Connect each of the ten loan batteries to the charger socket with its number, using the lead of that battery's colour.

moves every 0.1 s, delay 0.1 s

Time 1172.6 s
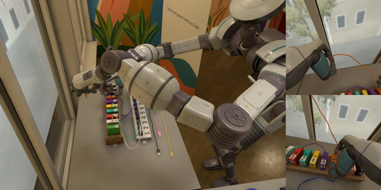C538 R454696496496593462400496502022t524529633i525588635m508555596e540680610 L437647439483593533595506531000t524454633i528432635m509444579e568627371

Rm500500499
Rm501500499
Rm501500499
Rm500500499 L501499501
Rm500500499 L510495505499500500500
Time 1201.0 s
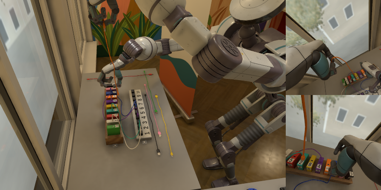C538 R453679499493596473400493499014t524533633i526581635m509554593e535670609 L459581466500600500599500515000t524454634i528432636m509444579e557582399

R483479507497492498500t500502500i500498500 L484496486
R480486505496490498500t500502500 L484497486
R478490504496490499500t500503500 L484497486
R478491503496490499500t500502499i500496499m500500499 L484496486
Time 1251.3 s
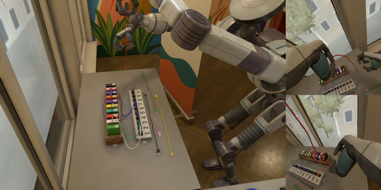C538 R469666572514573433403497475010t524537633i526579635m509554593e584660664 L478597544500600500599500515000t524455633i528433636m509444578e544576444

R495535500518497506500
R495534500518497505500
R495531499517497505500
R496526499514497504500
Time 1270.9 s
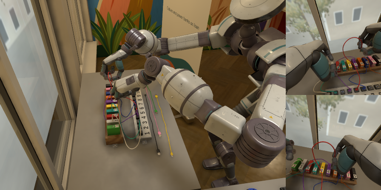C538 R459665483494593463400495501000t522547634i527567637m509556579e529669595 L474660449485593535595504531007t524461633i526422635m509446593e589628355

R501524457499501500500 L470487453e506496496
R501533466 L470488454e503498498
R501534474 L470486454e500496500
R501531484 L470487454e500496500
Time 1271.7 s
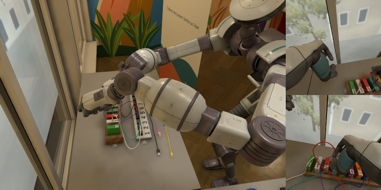C538 R459684463494592462400495502000t522547634i527567637m509556579e529678582 L449649409485592535595503531007t524461633i526422635m509446593e587625356

L483493474e493499505
L490496486e496499503
Le498499501
L500501500
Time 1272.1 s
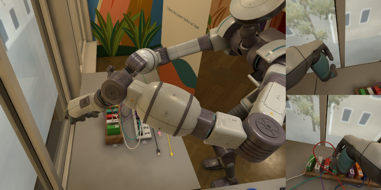C538 R459684463494592462400495502000t522547634i527567637m509556579e529678582 L443647399485592535595504531007t524461633i526422635m509446593e585624357

hold
R500500499
R501503495500499500500 L500500500
R502505490
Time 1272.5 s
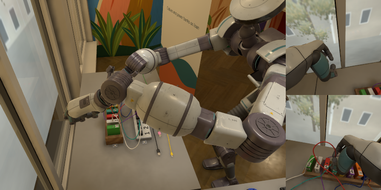C538 R459684462494592462400495502000t522547634i527567637m509556579e529678582 L443647399484592535595504532007t524461633i526422635m509446593e585624357

R502506487
R502507487500500501500
R501508490
R501508494
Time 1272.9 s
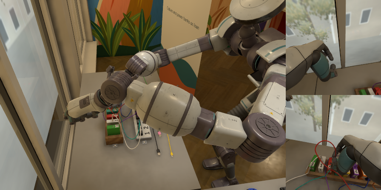C538 R460687457494592462400494501000t522547634i527567637m509556579e529680578 L443647399484592535595504532007t524461633i526422635m509446593e585624357

R500507497
R500507499
R500507500
R500508500
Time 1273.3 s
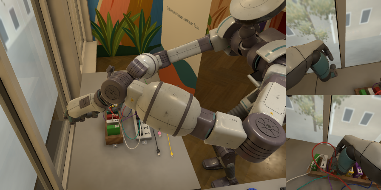C538 R460690456494592462400494501000t522547634i527567637m509556579e530681577 L443647399484592535595504532007t524461633i526422635m509446593e585624357

R500508500
R500507500
hold
hold
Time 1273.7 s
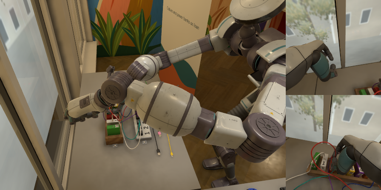C538 R461692456494592462400494501000t522547634i527567637m509556578e531682577 L443647399484592535595504532007t524461633i526422635m509446593e585624357

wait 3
R499504501
R499505501
R500506501
R500506500
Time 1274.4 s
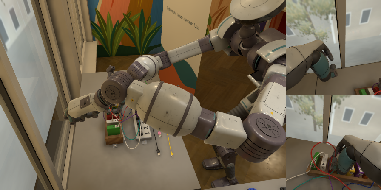C538 R461693456494592462400493501000t522547634i527567637m509556578e531683578 L443647399484592535595504532007t524461633i526422635m509446593e585624357

R499507500
hold
hold
hold
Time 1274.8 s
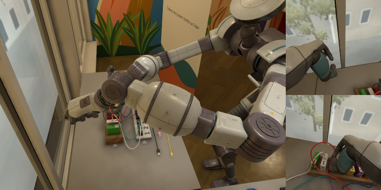C538 R461693456493592462400493501000t522547634i527567637m509556578e531683578 L444646399484592535595504532007t524461633i526422635m509446593e585624357

R499509500t506525484i506475482
R499510500
R499512501t506526483i506474481
R499513500
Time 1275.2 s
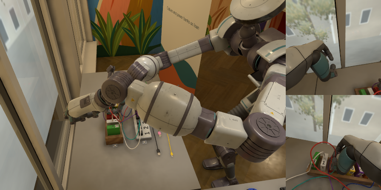C538 R461693456493592462400493501000t522547633i527567637m509556578e531683578 L444646399484592535595504532007t524461633i526422635m509446593e585624357

hold
R499512500
hold
hold
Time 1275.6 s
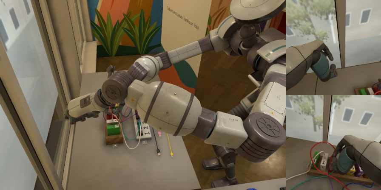C538 R460694456493592462400493501000t523547633i528567636m509556578e531683578 L444647399484592535595504532007t524461633i526422635m509446593e585624357

hold
R499505500t506526484 L507503509499505501500t500499500i500501500
R499501500t505518489i504482487m500499504 L515507518497510502500i500502499m500500499
Rt502502497i500499495m500498509 L522509525495514503500t501494498i501506498m500500497
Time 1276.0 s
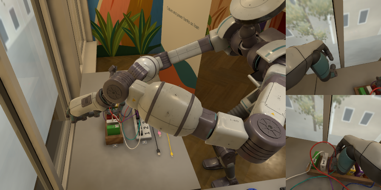C538 R460694456494593463400494501000t523547634i528567637m509555578e531683577 L447648403485593534597506525006t524460633i526423635m509446593e587625356

Rt502491499i499510498m500499508 L526509529494517503500t501500500i500501500m499500500e512503492
R500500501t502489500i499513499m499498511 L528509531494518503500t501496499i501504499m500500499e513502492
R500497502t501488502i498513501m499501511 L528508531494518503500t500502501i500498501m500500502
R499488506t500495501i499505501m499502510 L528509531494518503500
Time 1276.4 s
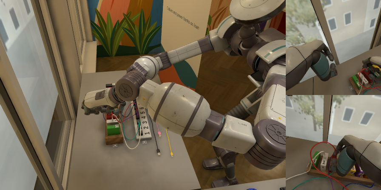C538 R461694456494593463400494501008t524538633i526579635m508553591e531683577 L458651416488595528599513500001t525457632i527427634m508446592e593627352

R498477511500499500500t500499500m500503507 L528510531494518502500t499502501m500500501
R498464517500498500500i500498500m500502504e493482513 L528510532494518502500
R500458522500496499500t500501500m500501500e492478518 L528509531494517503500
R502457530500492499500m500500498e496479527 L528508531495517503500e506501497
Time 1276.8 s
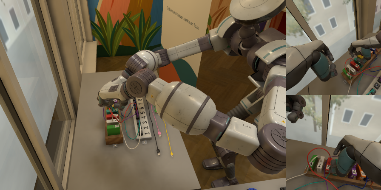C538 R460680463495593463400494498011t524537633i526580635m508556597e529677582 L470656428490597521595516473004t524459633i527425635m508446593e596629350

R505464536500488499500m500499497e501483535 L529509531495518502500
R506475544500488499500m500499497e507488542 L528509532494518503500
R507487550500489499500e513494547 L528510532494518503500
R507494553499491499500e519499550 L528509531494518502500
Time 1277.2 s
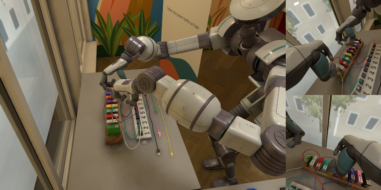C538 R463669480501593463402494482009t524537633i526579635m508555594e531671599 L482659441489598515584517449004t524459633i527425635m508446593e598630350

R508498554500492499500e521499549 L528510531494518502500
R508500553500492499500e523498548 L528510531494517503500
R508501553500492499500e525497546 L528510531494517503500
R508501554500493499500e527496545 L528512530494518502500
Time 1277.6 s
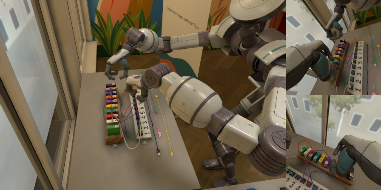C538 R466668503506593463404494471009t524537633i526579635m508555593e541671620 L494663454488599508568515428004t524459633i527425635m508446593e597631350

R508501554500493499500e528495543 L527517530494518502500
R507502554500493499500e529494541 L525526527494517502500
R507501553500492499500e529492538 L522534524494517502500
R508501553500492499500e530491536 L518543520495516502500
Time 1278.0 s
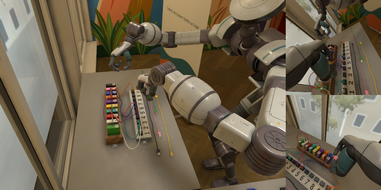C538 R470668526510593464408495461009t524537633i526579635m508555593e553668637 L505674466485599502546509412004t524459633i527425635m508446593e593634352

R508501552500493499500e530490534 L514549516495514502500
R507501553500493499500 L511552512496512502500
R507500553500493499500 L509552509496511502500
R507502553500493499500 L507551508496511502500e496519505
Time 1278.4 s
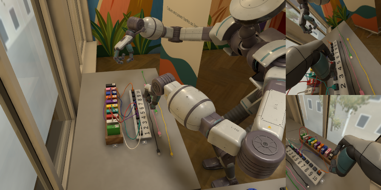C538 R473668548514593465413495452009t524537633i526579635m508555593e565664651 L510695471482598499529504404004t524459633i527425635m508446593e591643355

R508506552500492500500 L507548508497510502500e495518507
R507513551500491499500 L506539507497508501500e495514506
R507520548500490499500 L505530505498506501500
R506527542500490499500 L502516502
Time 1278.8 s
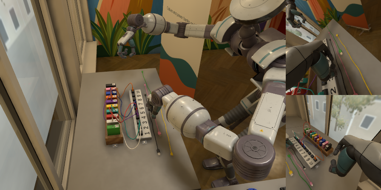C538 R476673570519593467420495441009t524537633i526579635m508555593e577660660 L512712474480598497516501401004t524459633i527424635m508446593e589649357

R505532535501490499500 L501506500500501500500
R503530525501491499500
R502525516500493499500
R501515507500496500500
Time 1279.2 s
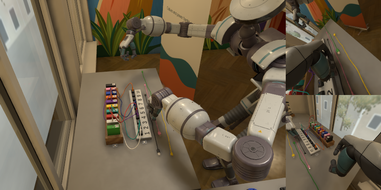C538 R478685581523592469428495431009t524537633i526579635m508555593e582662662 L513714474479598497515501401004t524459633i527425635m508446593e589650357

R500505502
hold
hold
hold
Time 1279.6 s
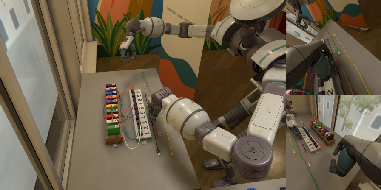C538 R478686582523592470429495430009t524537633i526579635m508555593e582662662 L513714474479598497515501401004t524459633i527424635m508446593e589650357

hold
L500504500
L500507500499500500500
L500506500
hold
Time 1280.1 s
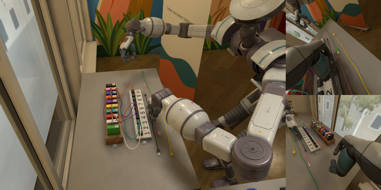C538 R478686582523593470429495430009t524537633i526579635m508555593e582662662 L513715474480598497515500401004t524459633i527425635m508446593e589651358

hold
L500500500
hold
L500502500
L500504500
L500505500
